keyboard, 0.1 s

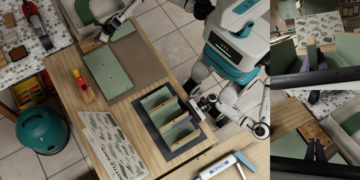R -318 1538 998, -55 82 15, 27 0 96, 6. L 138 1549 450, -87 8 -50, -50 1 87, 16. Base. Camera 1628, -4 92 39, 100 5 0

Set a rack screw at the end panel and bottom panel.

R> d5 r12 s3 q1 x6 L> r12 w4 i4 q1 l5 x16
